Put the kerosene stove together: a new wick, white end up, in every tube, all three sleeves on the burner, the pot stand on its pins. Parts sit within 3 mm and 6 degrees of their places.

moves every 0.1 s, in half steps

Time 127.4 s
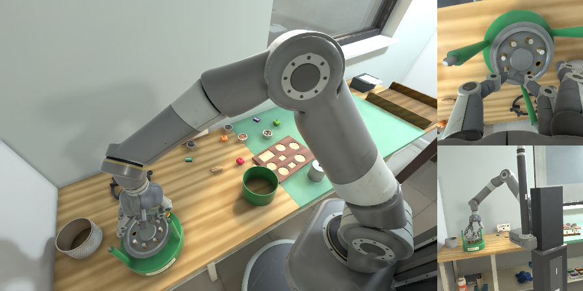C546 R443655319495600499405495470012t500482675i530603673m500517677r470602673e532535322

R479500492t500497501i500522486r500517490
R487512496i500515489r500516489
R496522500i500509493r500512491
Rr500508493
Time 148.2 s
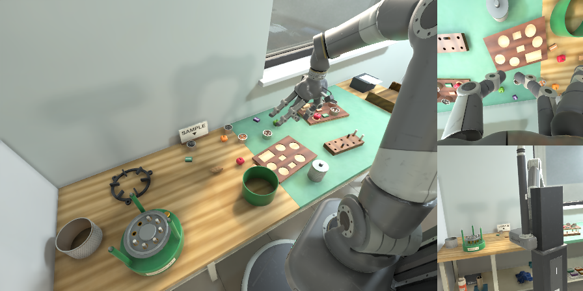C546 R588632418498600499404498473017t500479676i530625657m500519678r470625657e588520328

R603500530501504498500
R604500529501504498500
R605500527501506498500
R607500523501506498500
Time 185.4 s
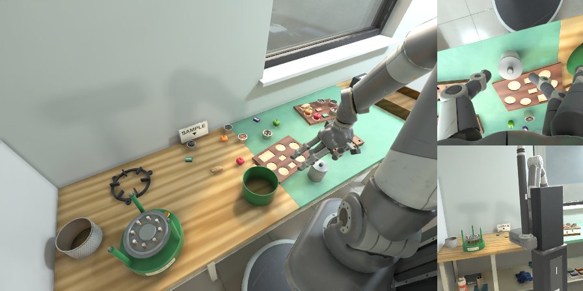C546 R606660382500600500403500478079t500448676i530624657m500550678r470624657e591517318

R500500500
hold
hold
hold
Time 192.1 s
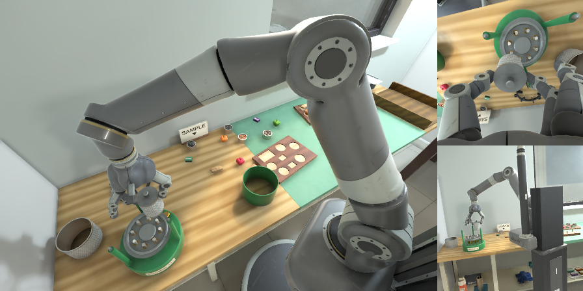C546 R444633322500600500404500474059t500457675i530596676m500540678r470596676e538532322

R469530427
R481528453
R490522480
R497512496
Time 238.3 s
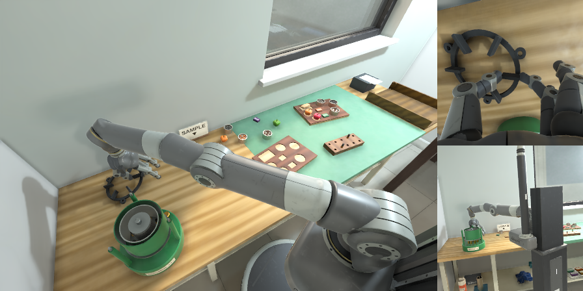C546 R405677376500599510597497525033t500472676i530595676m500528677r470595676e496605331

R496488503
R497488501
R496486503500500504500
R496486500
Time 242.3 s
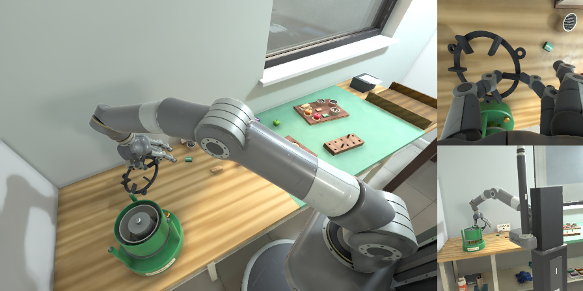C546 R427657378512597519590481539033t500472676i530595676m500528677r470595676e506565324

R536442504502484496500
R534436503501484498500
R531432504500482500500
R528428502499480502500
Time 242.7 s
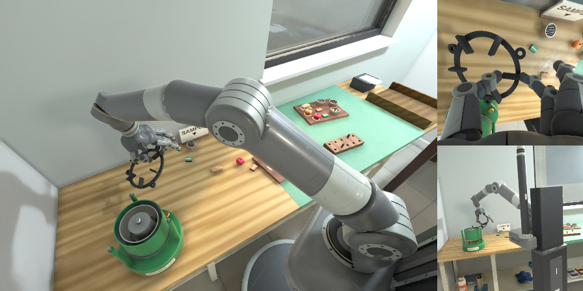C546 R435645379513597523584477550033t500472676i530595676m500528677r470595676e513554322

R521426499499480502500
R515422496499480502500
R508420493497480501500
R503420488497480501500
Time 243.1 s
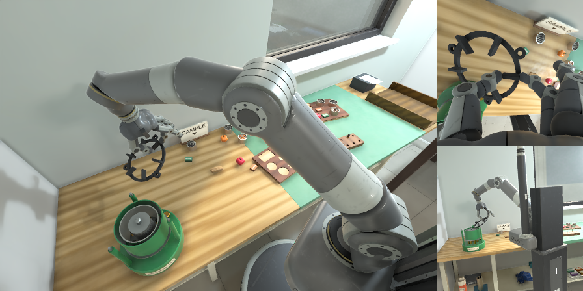C546 R438629378509596525574477563033t500472676i530595676m500528677r470595676e520545320

R498422481499480502500
R494426471499478502500
R492430463496478503500e515480492
R489438454496478503500e514482489
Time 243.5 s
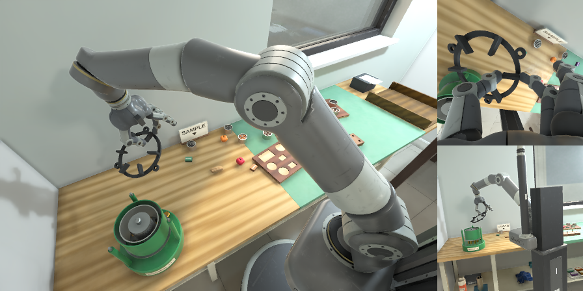C546 R437614373505596526563477574033t500472676i530595676m500528677r470595676e524540317

R492448447499478502500e516480486
R494458439499478502500e518478482
R496470436499478502500e519476480
R498480437496478503500e519476480
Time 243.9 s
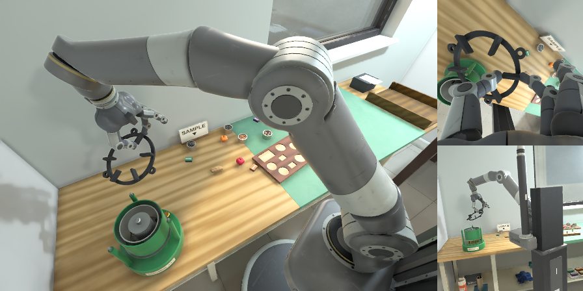C546 R435606360501596527549476584033t500472676i530595676m500528677r470595676e528536312

R502490436495478502500e520478481
R505494440495480502500e521480484
R506498443495480502500e521480488
R506502447495480502500e522482491
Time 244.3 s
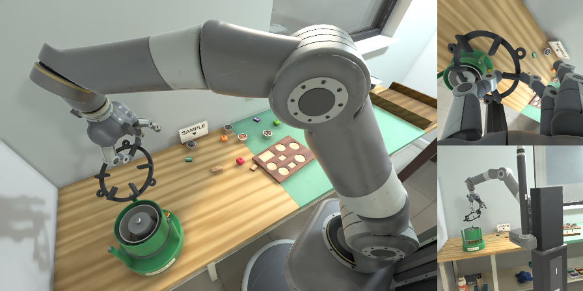C546 R435606347497597526535477591033t500472676i530595676m500528677r470595676e533531307

R509506451494482504500e521482493
R508508453492482503500e521486494
R508506457492482503500e517488497
R508508461492484503500e513490500
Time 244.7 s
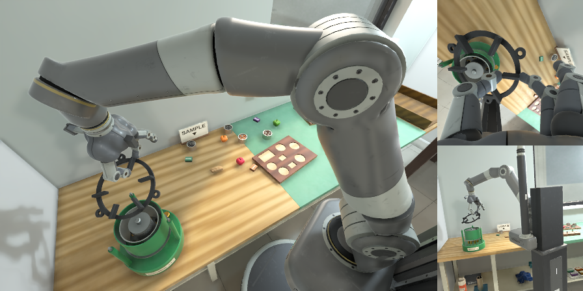C546 R436609337493597522522480595033t500472676i530595676m500528677r470595676e538528305

R508508466490486502500
R508508470490486502500
R506506474490486502500
R505506476490488502500
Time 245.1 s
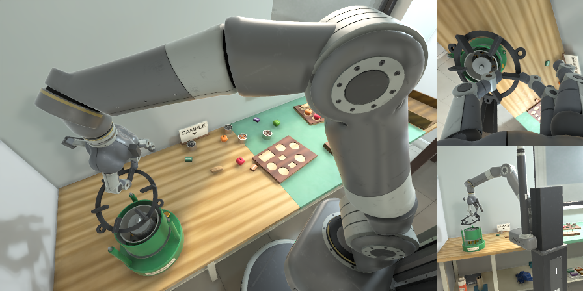C546 R437612330490598517511484598033t500472676i530595676m500528677r470595676e541526305

R506506478491490500500
R506504483491492500500
R504502487493494501500
R504502487493494501500
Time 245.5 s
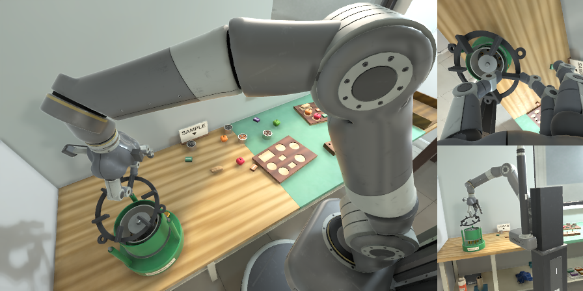C546 R438614326489599513505488599033t500472676i530595676m500528677r470595676e542526305

R503500488491496500500
R504498493491498500500
R504498495
R504496497494500499500
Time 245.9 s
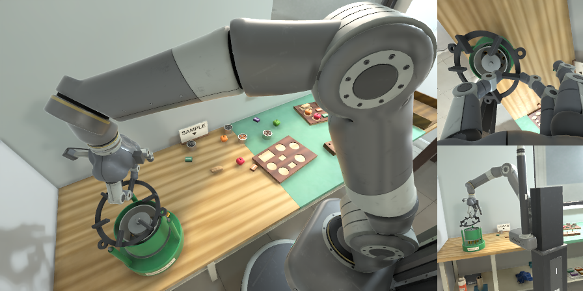C546 R439615324489599509503491600033t500472676i530595676m500528677r470595676e542526306

hold
R502496501
R503496499
R503494499
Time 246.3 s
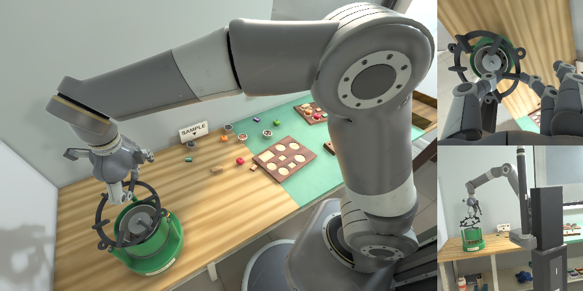C546 R439615324489599508503492600033t500472676i530595676m500528677r470595676e542526306

hold
hold
hold
R505494498
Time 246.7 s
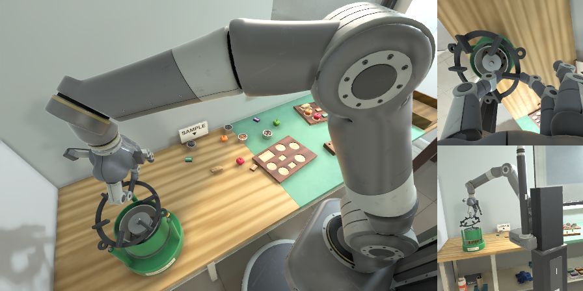C546 R439615324489599508503492600033t500472676i530595676m500528677r470595676e542526306

hold
R505494498
hold
hold
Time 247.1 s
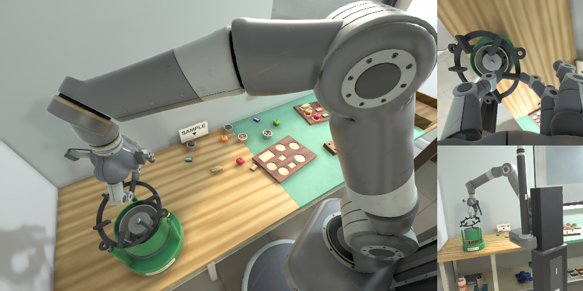C546 R439615323489599508503492600033t500472676i530595676m500528677r470595676e543525306

R502496501
hold
R502500501
R502500501
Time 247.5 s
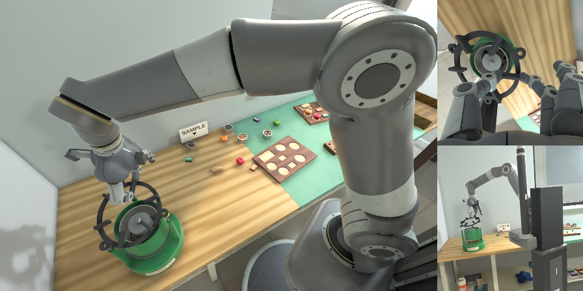C546 R439616324489599508503492600033t500472676i530595676m500528677r470595676e543526306

R502502501
R500504500
R500504500
R500504500
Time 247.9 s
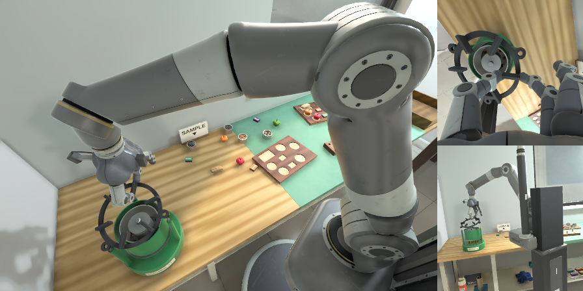C546 R439618324489599508503492600033t500472676i530595676m500528677r470595676e542526306

R502506501t500530486m500460483
R502506501
R503504499
R503504499
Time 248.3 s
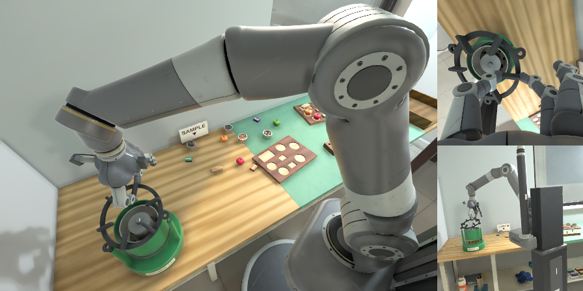C546 R439621324489599508503492600033t500472676i530595676m500528677r470595676e541526306

R503504499
R502502501
R502498501
R502496501
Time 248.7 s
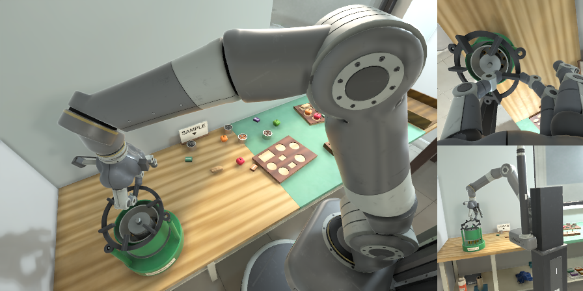C546 R439622324489599508503492600033t500472676i530595676m500528677r470595676e541526306

hold
hold
R501494498
hold
hold
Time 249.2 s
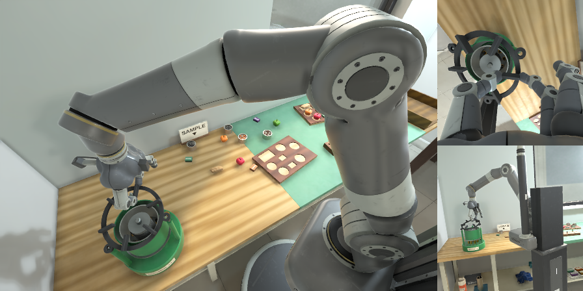C546 R439622324489599508503492600033t500472676i530595676m500528677r470595676e541526306

hold
R502494501
R502496501496500500500
R501500503494500499500
R501504503491500500500
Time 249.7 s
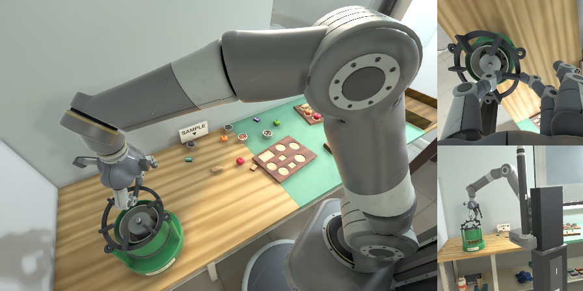C546 R439623324490599507503493600033t500472676i530595676m500528677r470595676e541527307

R503506504491500500500
R503506504491500500500
R503506504488500501500
R502506505488500501500
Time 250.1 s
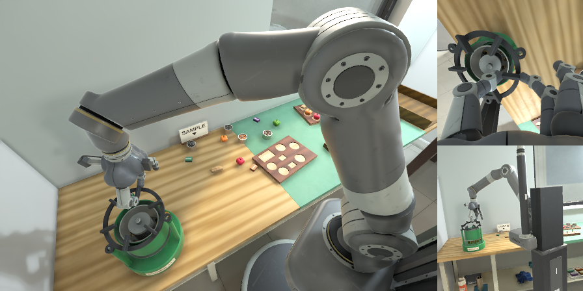C546 R439626325490599503503498600033t500472676i530595676m500528677r470595676e540527309

R502508505488500501500
R501508503487500500500
R502508505487502500500
R502506505487502500500
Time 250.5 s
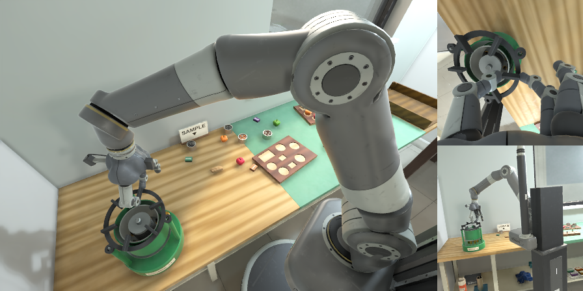C546 R439629326490599495503505600033t500472676i530595676m500528677r470595676e539528311

R502506505487500500500
R500506504487500500500
R502508505487500500500
R503508504487500500500
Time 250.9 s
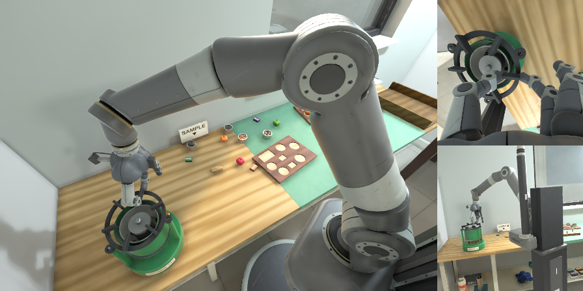C546 R439632327490599487503513599033t500472676i530595676m500528677r470595676e537530315

R503506504487500500500
R501506503488500501500
R501506503489500499500
R504506502489500499500
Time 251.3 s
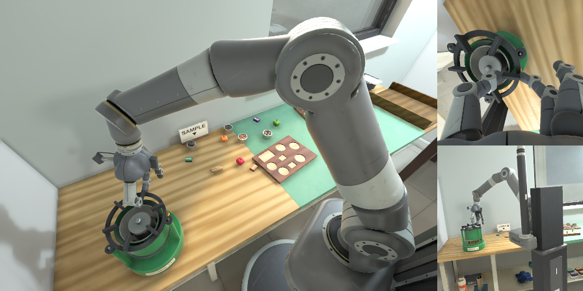C546 R439634327490598481503519598033t500472676i530595676m500528677r470595676e536532318

R501504503491502500500
R502502501493502501500
R502500501
R502500501496500500500
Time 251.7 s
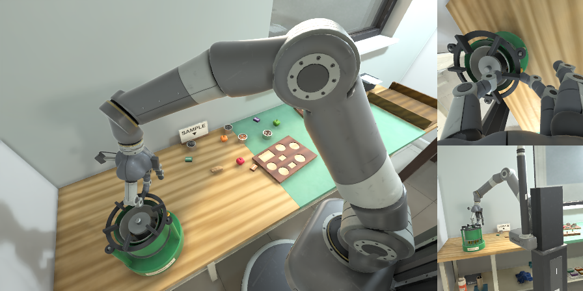C546 R439635327490597479504522598033t500472676i530595676m500529677r470595676e536532319

R502500501
R502500501496500500500
hold
hold
R500502500500500500500t500516495m500479494
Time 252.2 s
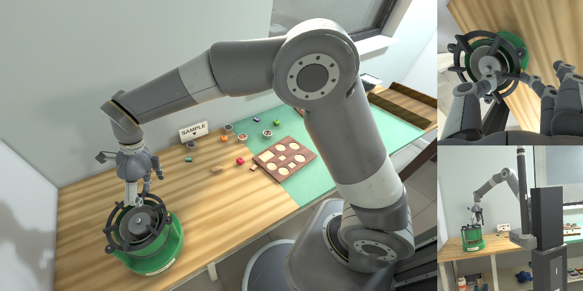C546 R439635328490597479504522598033t500472676i530595676m500529677r470595676e536532319

Rt500501500m500499500
R502500501t500499500m500501500
R502498501t500497500m500502500
Rt500497499m500503500
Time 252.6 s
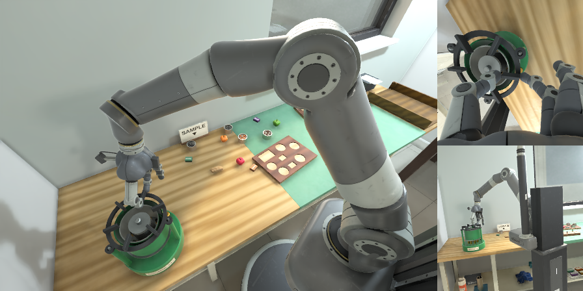C546 R439635328490597479504522598039t500469676i530595676m500531678r470595676e536532319

R500494500t500491499i500509496m500507500r500509496
R500478500t500489499i500519490m500510500r500519490
R500460500t500491500i500520488m500506500r500519489
R500432500i500516489r500514490
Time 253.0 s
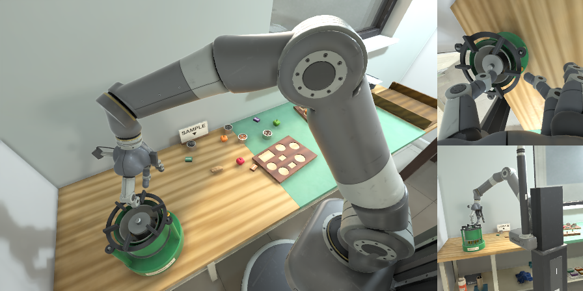C546 R439629327490597478504522597057t500459676i530613666m500540678r470613667e537531319

R500410500i500512490r500510492
R500404500i500509493r500510492
R500412500
R500438500i500503498
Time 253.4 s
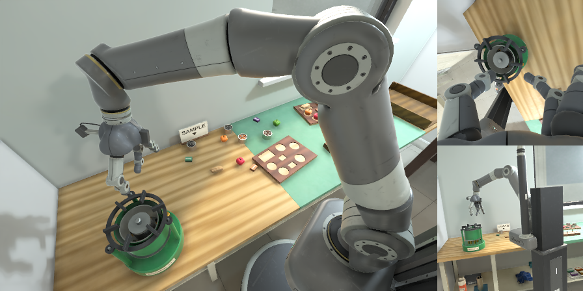C546 R439609328489597479504522598058t500458676i530624657m500540678r470624658e541528316

R500464500r500501499
R500484500
hold
Rr500502498
hold
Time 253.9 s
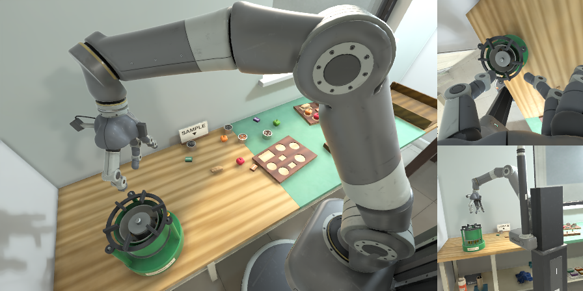C546 R439606328490597478504522597058t500458676i530625657m500540678r470623659e541528316

hold
hold
hold
R498500499
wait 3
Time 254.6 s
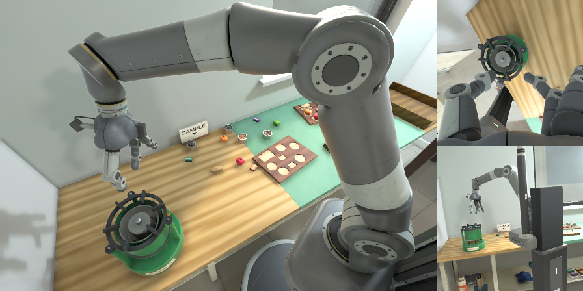C546 R439606327490597478504522597058t500458676i530625657m500540678r470623659e541528316

hold
hold
hold
hold
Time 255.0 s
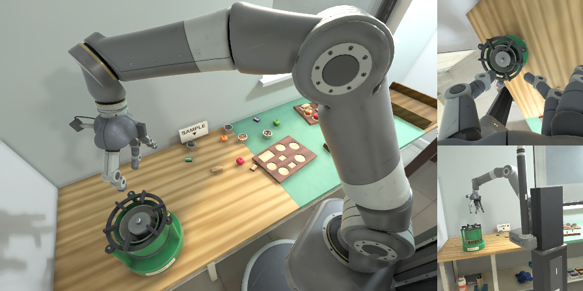C546 R439606327490597478504522597058t500458676i530625657m500540678r470623659e541528316

hold
hold
hold
hold
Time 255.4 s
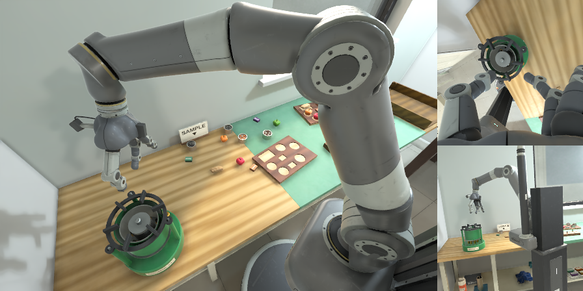C546 R439606327490597478504522597058t500458676i530625657m500540678r470623659e541528316

done
